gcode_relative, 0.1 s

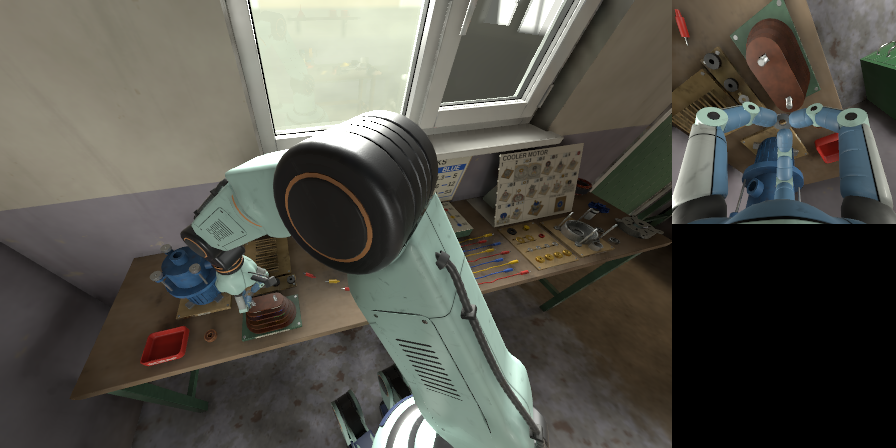R 406 262 865, 2 0 -100, -32 95 0, 16, tips 0 -17 132, 13 8 132, -13 9 133. Base. Head -26 46. Camera 51 175 1428, 63 -30 -72, -44 -90 0

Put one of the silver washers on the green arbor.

G91 G1 X-2.4 Y-0.5 Z-2.7 A0.0 B0.0 C0.0 S1.7
M100 (middle) -1.8 0.2 0.8
